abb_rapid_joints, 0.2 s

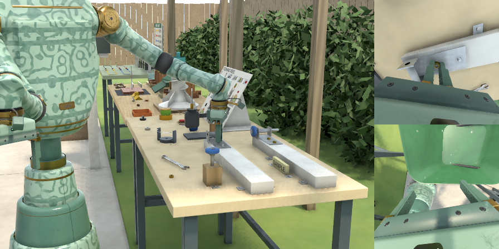R joints 34 -16 35 102 79 157 70, 429 -339 155, 0 0 -100, 0 -100 0, 110. L joints 15 57 -20 80 87 -95 -121, 385 515 60, 0 1 -100, 47 -88 -1, 12. Torso joints 426. Base. Camera 1473 -839 511, -66 71 -22, 73 68 0
T_ROB_R: MoveAbsJ [34.3,-16.0,35.3,101.7,78.7,157.5,69.8], vmax, fine, tool0;
T_ROB_R: g_MoveTo 110.0;
T_ROB_L: MoveAbsJ [14.9,56.8,-19.8,79.8,86.7,-95.4,-121.1], vmax, fine, tool0;
T_ROB_L: g_MoveTo 12.5;
Set_torso [426.4];
Set_base [0.0,0.0,0.0];

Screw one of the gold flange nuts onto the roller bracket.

T_ROB_R: MoveAbsJ [34.3,-16.0,35.2,101.6,78.8,157.5,69.8], vmax, fine, tool0;
T_ROB_L: MoveAbsJ [15.1,57.4,-20.9,80.1,86.8,-94.2,-149.9], vmax, fine, tool0;
T_ROB_L: g_MoveTo 9.6;
Set_base [0.0,-0.1,0.0];
